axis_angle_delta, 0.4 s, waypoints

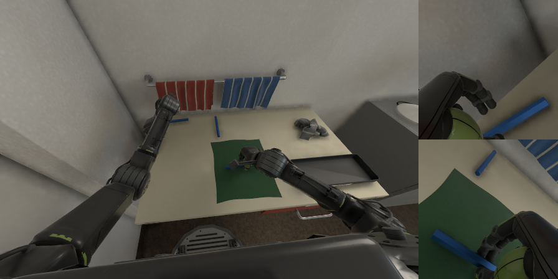R 385 -188 816, 1 1 -100, 100 -1 1, 11, tips 14 31 124, 23 57 125, 7 57 125, -10 43 56, -22 42 51. L 585 201 831, 0 0 -100, -16 -99 0, 34, tips 15 -22 125, 24 -71 125, 7 -71 125, -10 -40 66, -21 -39 60. Base. Head -6 50. Camera 99 -9 1357, 63 -6 -77, -10 -100 0

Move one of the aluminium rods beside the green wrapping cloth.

right position: 0.0 0.0 -1.6; rotation: -0.45 0.27 0.85 0.3; gripper: 0.0; thumb: 0.0 1.1 -0.3; index: -0.1 -0.5 -0.2; middle: -0.1 -0.6 -0.3; ring: -0.1 0.0 0.1; little: 0.1 0.0 0.0
left position: 0.0 0.1 0.0; gripper: 3.3; thumb: 0.0 0.0 0.0; index: 0.0 0.0 0.0; middle: -0.1 0.0 0.0; ring: 0.0 0.0 0.0; little: 0.0 -0.1 0.0
base: 0.0 0.0 0.0
head: 0.1 0.0
